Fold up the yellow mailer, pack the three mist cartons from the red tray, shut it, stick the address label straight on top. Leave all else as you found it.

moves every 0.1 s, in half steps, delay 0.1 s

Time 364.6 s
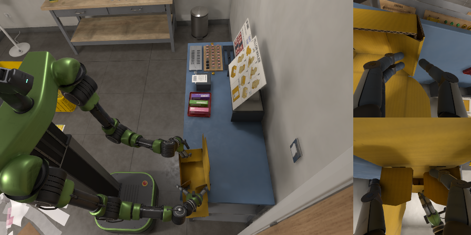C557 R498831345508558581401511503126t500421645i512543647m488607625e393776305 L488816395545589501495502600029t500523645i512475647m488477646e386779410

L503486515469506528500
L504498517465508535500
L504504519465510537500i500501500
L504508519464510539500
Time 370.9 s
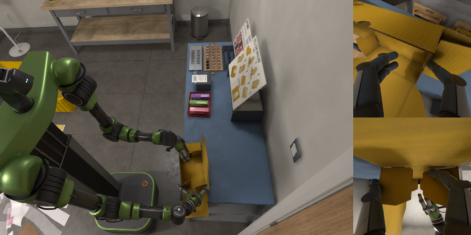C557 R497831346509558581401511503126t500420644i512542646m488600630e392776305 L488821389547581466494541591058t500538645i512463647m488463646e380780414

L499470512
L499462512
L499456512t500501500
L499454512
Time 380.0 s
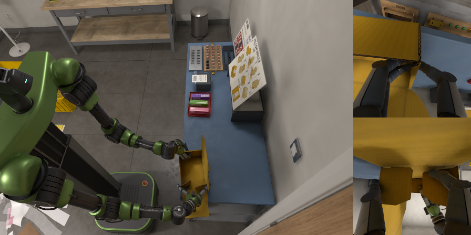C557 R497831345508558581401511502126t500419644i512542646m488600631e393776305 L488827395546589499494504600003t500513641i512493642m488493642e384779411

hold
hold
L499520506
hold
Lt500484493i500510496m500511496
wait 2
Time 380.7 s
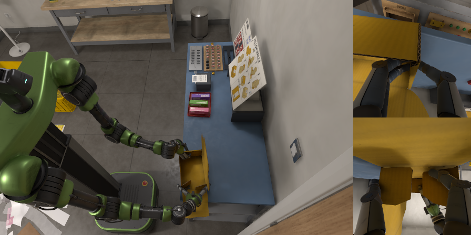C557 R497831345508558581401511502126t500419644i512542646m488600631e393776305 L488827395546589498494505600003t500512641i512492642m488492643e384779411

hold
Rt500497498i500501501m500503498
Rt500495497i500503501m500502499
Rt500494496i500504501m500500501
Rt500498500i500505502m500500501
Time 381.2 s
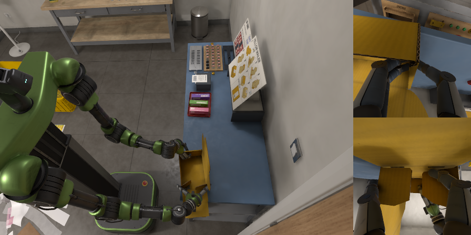C557 R497831345508558581401511502126t500416642i512541646m488603629e393776305 L488827395546589498494505600003t500512640i512491643m488491643e384779411

Rt500505503i500507502
Rt500513507
Rt500517509i500509502m500501499
Rt500501500i500501500m500500499
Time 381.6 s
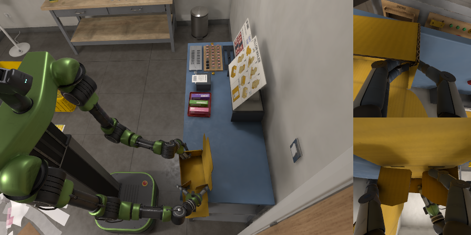C557 R497831345509558581401512502126t500417643i512542647m488604628e393776305 L488827395546589498494505600003t500512640i512491643m488491643e384779411

Rt500498499i500501499m500503496 L499520504
Rt500495497
Rt500499500i500503500m500504496
Rt500504503i500505501
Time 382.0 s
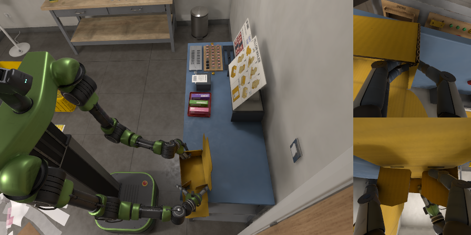C557 R497831346509558581401512502126t500414641i512541645m488605627e392776305 L488827395546589498494505600003t500512640i512491643m488491643e384779411

Rt500509505i500507502
Rt500511506i500506502m500500499
R496514501
R496506501t500499500i500500501m500496504 L499516504
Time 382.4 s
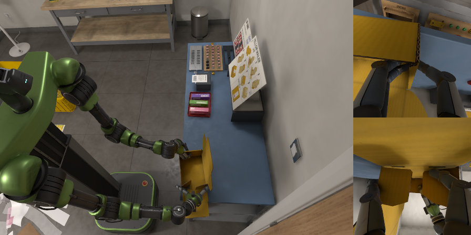C557 R497831345509558581401512503126t500418643i512543646m488606626e392776305 L488827395546589498494505600003t500511640i512491643m488491643e384779411

R497496497t500497498m500501499
R497488493t500496498m500503497 L499512504
R501482480i500502501
R503482462t500501500m500502497
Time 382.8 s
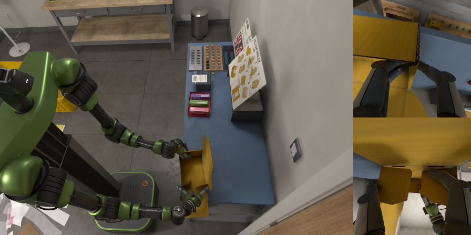C557 R497830345509559580401513502126t500414641i512542647m488606626e392777305 L488827395546589498494505600003t500511640i512491643m488491643e384779411

R503486445t500502501i500501500m500498502
R502488439t500501500i500500499
R500486430t500490493
R494478421t500485489m500499500
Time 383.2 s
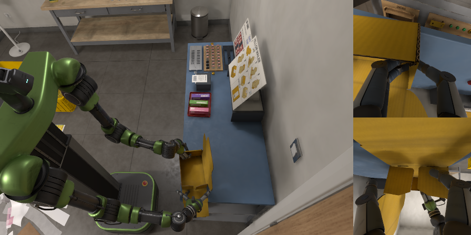C557 R498827336509559580401514501126t500416641i512543647m488604628e392777303 L488827395546589498494505600003t500511640i512491643m488491643e384779411

R484468414t500485489
R471460415t500490492m500501499
R450454424t500494495
R427446437
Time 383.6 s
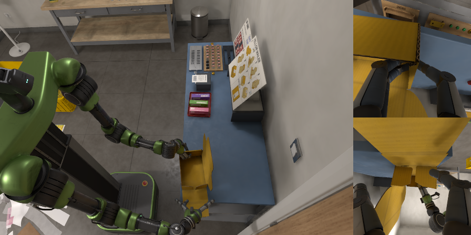C557 R495822322510559580401514501126t500399629i512543646m488600631e391777300 L488827395546589498494505600003t500511640i512491643m488491643e384779411

R405440449t500498498
R396436455m500502498
R412446465t500499499
R445466479
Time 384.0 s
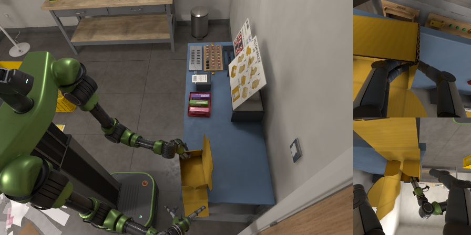C557 R480812312510559580401515502126t500397627i512543646m488602630e379779301 L488827395546589498494505600003t500511640i512491643m488491643e384779411

R477486492 Lt500483493i500514495m500515494
hold
hold
R500500502
hold
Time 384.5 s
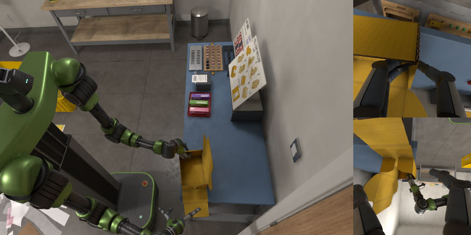C557 R475809310509559580401514501126t500396626i512543646m488602630e374780303 L488827395546589498494505600003t500511641i512491643m488491644e384779411

hold
R545450519500512465500t500510507i500491500m500491504
R590400536502526433500t500514510i500488500m500487507
R613354541502540412500i500488500
R609338534506548413500t500509506i500488500m500492505
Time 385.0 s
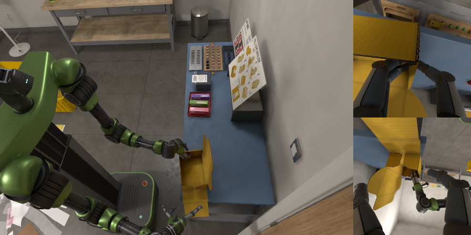C557 R481803313522556579405529506126t500404632i512537646m488594635e373780303 L488827395546589498494505600003t500511641i512491643m488491644e384779411

R591338515512556425500t500510506i500488500m500488508
R577348498517562438500t500514509i500489500m500488508
R560376481520566460500t500513507i500495500m500487507
R548400470523566475500t500512505i500497500m500487504
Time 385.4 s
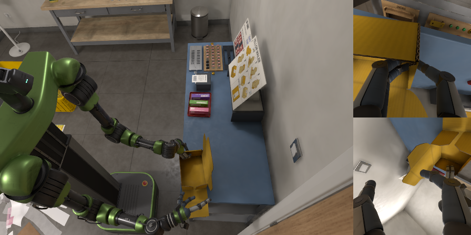C557 R499776316565533568433566533118t500417641i512523647m488581643e368780306 L488827395546589498494505600003t500511641i512491643m488491644e384779411

R537422464524564485500t500512502m500488502
R532436460525562490500t500513501m500488501
R525446457528562494500t500512500i500499500m500488500
R521456456530562497500t500511500m500489500
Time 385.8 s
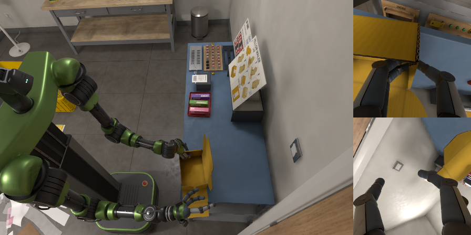C557 R507761310589517542458567562093t500433646i512520647m488566647e366780306 L488827395546589498494505600003t500511641i512491643m488491644e384779411

R516482461531560507500t500511500m500489500
R513516470533558518500t500511500m500489500
R509554488533552535500t500511500m500489500
R504584507534546549500t500511500m500489500
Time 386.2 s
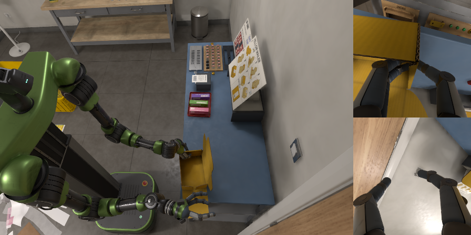C557 R510756302598514512482553583072t500447646i512520646m488552647e369780306 L488827395546589498494505600003t500511641i512491643m488491644e384779411

R494610534534538564500t500511500m500488500
R480626559533530576500t500511500m500488500
R460634589533520586500t500511500m500488500
R440634615531510596500t500512500m500488500
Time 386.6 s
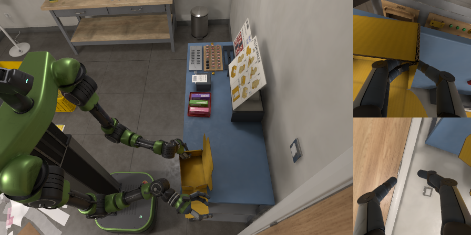C557 R510773305590543495490531594051t500460646i512520646m488538647e377779308 L488827395546589498494505600003t500511641i512491643m488491644e384779411

R415622640527500603500t500513500m500488500
R399604647525492603500
R418568610517490576500t500507498i500495499m500494499
R453534561t500504500i500500501m500497500
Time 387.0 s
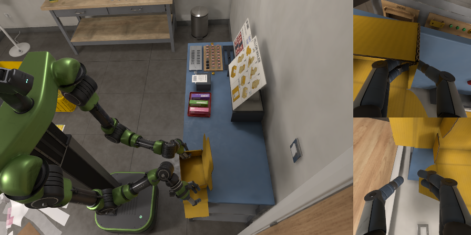C557 R497795326554584503482508598030t500475646i512520646m488525647e388777314 L488827395546589498494505600003t500511641i512491643m488491644e384779411

Rt500507498i500496499m500495499
Rt500514495i500491497m500489497
R498498500501500502500t500500501i500502500m500498500
Rt500496502
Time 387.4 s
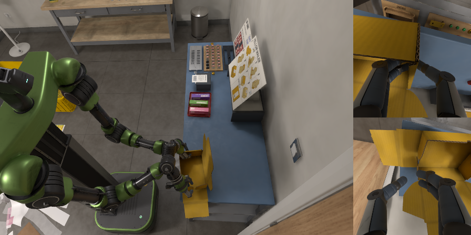C557 R491800334537593508479500598016t500484644i512515646m488518646e391776316 L488827395546589498494505600003t500511641i512491643m488491644e384779411

R500498500
Li500515493
hold
hold
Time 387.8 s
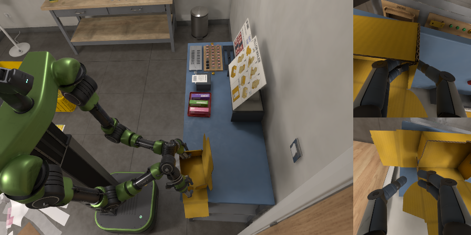C557 R491800334536593508479500598022t500480645i512519647m488519646e391776316 L488827395546589498494505600003t500511641i512491643m488491644e384779411

R500502498
hold
R500502500
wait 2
R524530518
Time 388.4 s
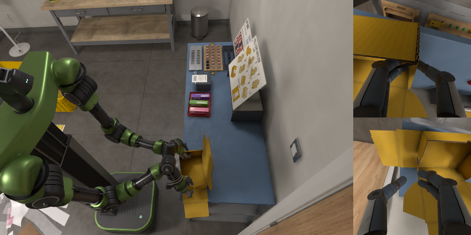C557 R491800334536593508479500598022t500480646i512519647m488519646e391776316 L488827395546589498494505600003t500511641i512491643m488491644e384779411

R547558534499500498500
R558578541
R553578537
R539572526
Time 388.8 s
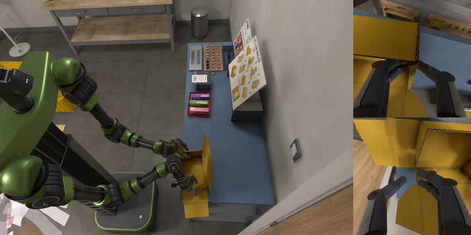C557 R498809339537593507479501598022t500480646i512519647m488519646e395775318 L488827395546589498494505600003t500511641i512491643m488491644e384779411

R529564515
R521554507
R516546502
R510530500
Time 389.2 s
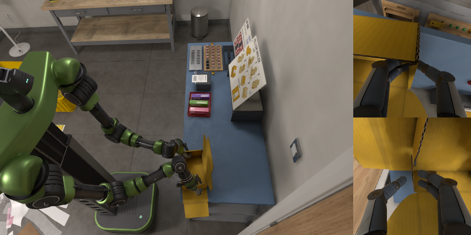C557 R503820341537593507479501598022t500480646i512519647m488519646e400773320 L488827395546589498494505600003t500511641i512491643m488491644e384779411

hold
hold
R500500500
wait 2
Rt500505500i500495500m500495500
hold
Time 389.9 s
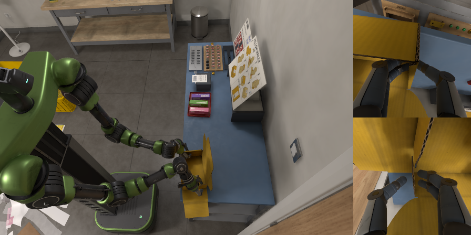C557 R504823341537592508479501598022t500480646i512519647m488519646e400773321 L488827395546589498494505600003t500511641i512491643m488491644e384779411

Rt500505500i500495500
Rt500505500i500495500m500495500
Rt500505500i500495500m500495500
Rt500505500i500495500m500495500
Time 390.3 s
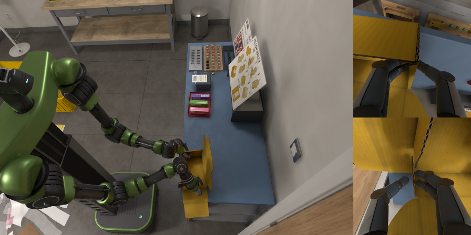C557 R504823341537592508479501598011t500486646i512514647m488514646e400773321 L488827395546589498494505600003t500511641i512491643m488491644e384779411

Rt500505500i500495500m500495500
Rt500505500i500495500m500495500
Rt500503500i500495500m500498500
Rt500506497i500496498m500495498
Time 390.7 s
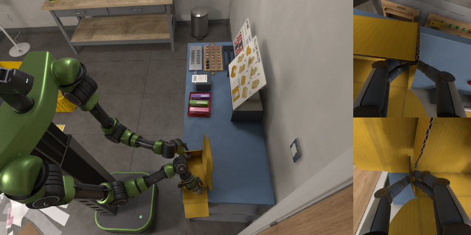C557 R504823341537592508479501598001t500491646i512509647m488509647e400773321 L488827395546589498494505600003t500511641i512491643m488491644e384779411

Rt500516491i500489494m500487494
Rt500525484i500482489m500480489
Rt500525484i500480489m500479488
Ri500479489m500478488
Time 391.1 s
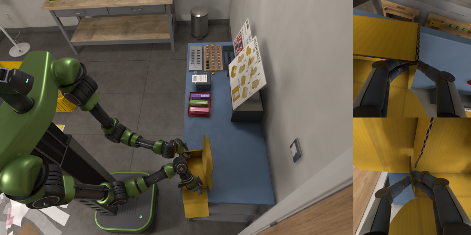C557 R504823341537592508479500598000t500494644i512507646m488508646e400773321 L488827395546589498494505600003t500511641i512491643m488491644e384779411

hold
Rm500479489
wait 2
R498500500500500498500
R496502501501502494500
R491502502500504490500
R489504504501504486500
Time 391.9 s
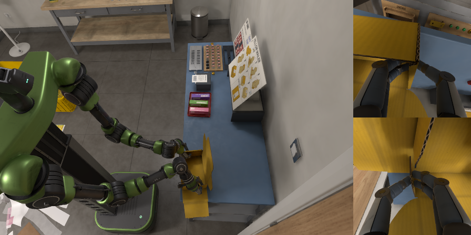C557 R504823341538592508479500598000t500494644i512507646m488508646e400773320 L488827395546589498494506600003t500511641i512491643m488491644e384779411

R489504504501502488500
R493502504500500492500
hold
hold
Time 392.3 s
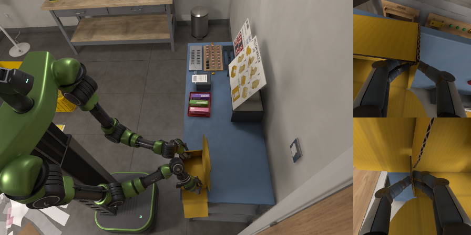C557 R503823342544589508481501598000t500493644i512507646m488507646e396774319 L488827395546589498494505600003t500511641i512491643m488491644e384779411

hold
R498502501499500496500
R496504501499500494500
R494506501500500492500
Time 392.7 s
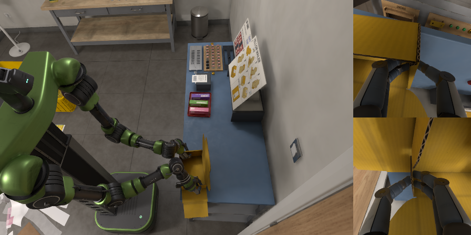C557 R503823342545589508481502598000t500493644i512507646m488507646e396774319 L488827395546589498494505600003t500511641i512491643m488491644e384779411

R494506501500498492500
hold
R498504501501500496500
R500502500500500498500
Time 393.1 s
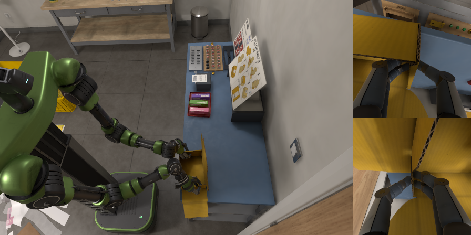C557 R502824342549587508480502598000t500493644i512507646m488507646e393775319 L488827395546589498494505600003t500511641i512491643m488491644e384779411

hold
R500502500
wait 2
R500502500500500502500
hold
R502500500
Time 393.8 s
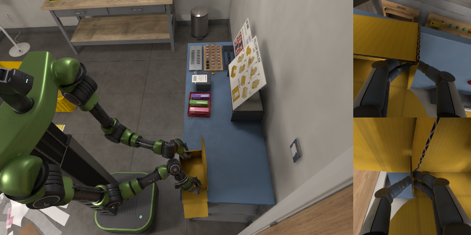C557 R502824342549587508480502598000t500493644i512507646m488507646e393775318 L488827395546589498494505600003t500511641i512491643m488491644e384779411

hold
hold
L497516503t500486493i500513494m500512495
L497518503500502502500t500491497i500509497m500508498
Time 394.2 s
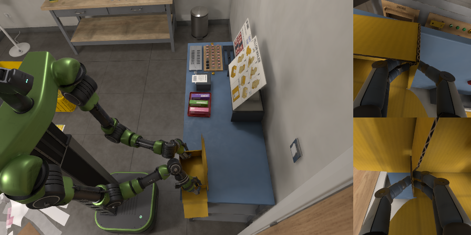C557 R502824342548587508481502598000t500493644i512507646m488507646e394775319 L488827395546589498494505600003t500511641i512491643m488491644e384779411

R500502502 L497520503t500494499i500506498m500505499
L497524503t500497500i500504499m500503500
L497524503t500498500i500503499m500503499
L497520503t500499500i500503499m500502499
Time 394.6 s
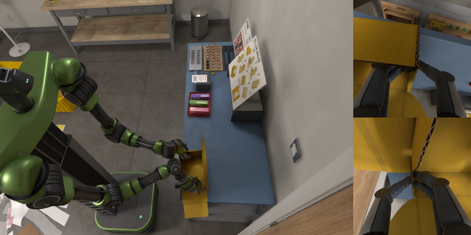C557 R502824342548587508481502598000t500493644i512507646m488507646e394775319 L488829395546589497495505600005t500512642i512490644m488490645e384779411

L497516503t500499500i500502499
L497514503i500503500m500503500
Lm500502500
Lt500499500
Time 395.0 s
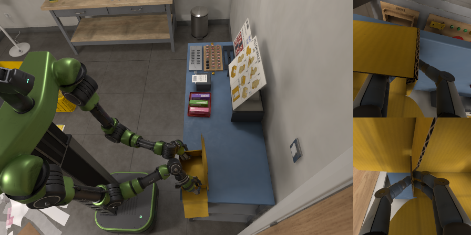C557 R502824342548587508481502598000t500493644i512507646m488507646e394775319 L488831395545589497495505600006t500513643i512490645m488489645e384779411

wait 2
R498502500500500502500t500523486m500479488 Lt500492497i500508497m500507497
R500500500 L497504503500498500500t500483492i500515493m500514494
Lt500479489i500518491m500518492
Li500519491m500518492
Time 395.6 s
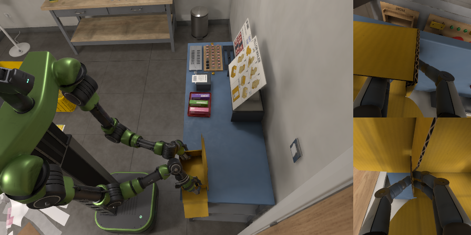C557 R502824342548587508480502598000t500493644i512507646m488507646e394775319 L488832395545589497495506600004t500511642i512490645m488490645e384779411

Lm500518492
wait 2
Rt500512494i500489495m500489495
Rt500499500i500499500m500499500
Rt500499500i500501500m500501500
Rt500498500i500503500m500503500
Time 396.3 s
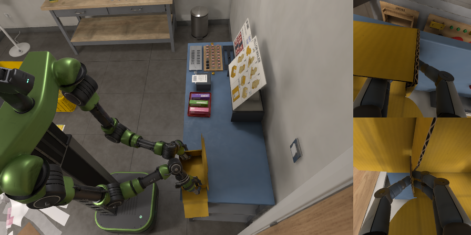C557 R503824342548588508480502598000t500492645i512507646m488508646e394775319 L488832395546589498494506600003t500511642i512491644m488490645e384779411

Rt500498500i500504500m500504500
Rt500492500i500509500m500508500
Rt500487500i500512500m500512500
hold
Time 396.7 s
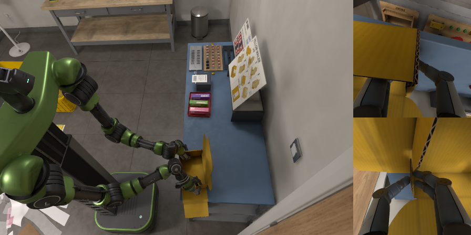C557 R503824342548588508481502598007t500488645i512512646m488512646e394775319 L488832395546589498494505600003t500511642i512491644m488490645e384779411

hold
hold
Rt500499501
hold
R494488499
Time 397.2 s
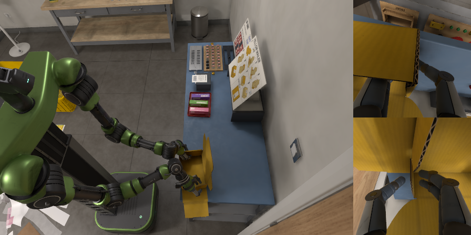C557 R503824342548588508481502598028t500477645i512522646m488522646e394775319 L488832395546589498494505600003t500511642i512491644m488490645e384779411

R486466499
R480446499
R476434498
R482438508506502510500
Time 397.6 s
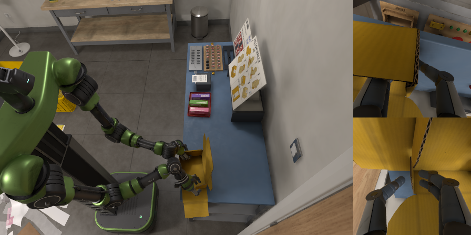C557 R501820342548588508480502598028t500477646i512522646m488522646e393776318 L488832395546589498494505600003t500511642i512491644m488490645e384779411

R490452524515506522500
R500468541527508535500
R504476552533510543500
R505480557538510548500
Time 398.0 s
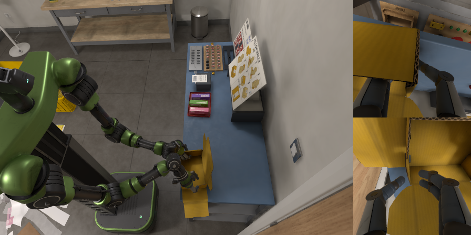C557 R499812345539591513483493598028t500477646i512522646m488522646e396774320 L488832395546589498494505600003t500511642i512491644m488491645e384779411

R505480557538512548500
R504482561536510546500
R504486569530508538500
R504496585522504528500
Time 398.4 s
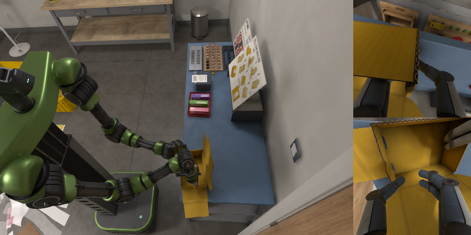C557 R499809355516594531495469595028t500477646i512522646m488522646e411767323 L488832395546589498494505600003t500511642i512491644m488491645e384779411

R505506602515500516500
R504514614
R503518616504496501500
R502520605502496500500
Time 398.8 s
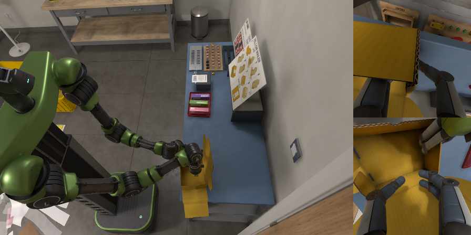C557 R500809371504591541500459591028t500477646i512522646m488522646e419760330 L488832395546589498494505600003t500511642i512491644m488491645e383779411

R500522586
R499524564
R499526541
R499522522
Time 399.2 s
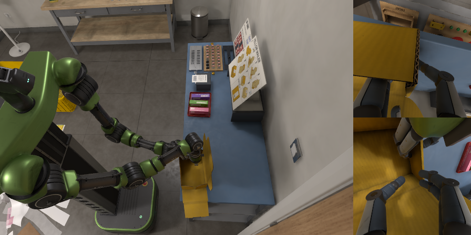C557 R501813387503591541499459591028t500477646i512522646m488522646e423754338 L488832395546589498494506600003t500511642i512491644m488491645e383779411

hold
hold
hold
hold
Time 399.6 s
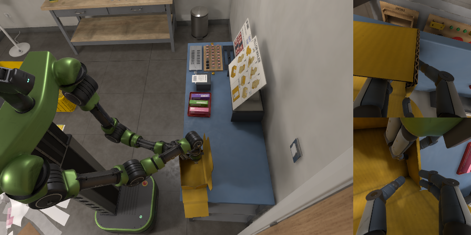C557 R501816390503591542499458591028t500477646i512522646m488522646e424753339 L488832395546589498494506600003t500511642i512491644m488491645e383779411

hold
hold
R497498497
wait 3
R498502500
R499506498
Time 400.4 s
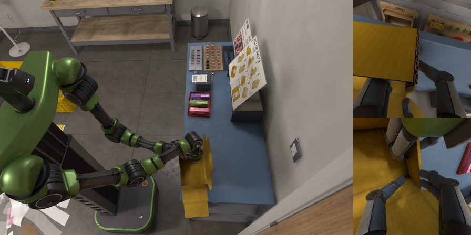C557 R501816390503591542499458591028t500477646i512522646m488522646e424753339 L488832395546589498494506600003t500511642i512491644m488491645e383779411

R497508497
R497510495
R497512495i500500501
R497516495
